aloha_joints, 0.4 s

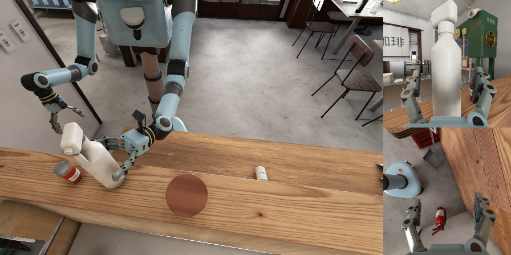R joints 22 10 95 24 -106 115, 511 -249 1020, 17 23 -96, 94 -34 8, 104. L joints 46 0 49 122 -32 61, 797 142 1283, 83 -44 34, -46 -89 -5, 104. Torso joints 625. Camera 952 405 1680, -60 -9 -79, -14 99 -1
[0.803, 0.004, 0.847, 2.136, -0.555, 1.066, 1.00, 0.384, 0.172, 1.655, 0.413, -1.850, 2.013, 1.00, 0.625]

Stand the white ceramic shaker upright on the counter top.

[0.609, 0.063, 1.185, 1.958, -0.512, 1.335, 1.00, 0.384, 0.172, 1.654, 0.414, -1.850, 2.013, 1.00, 0.625]
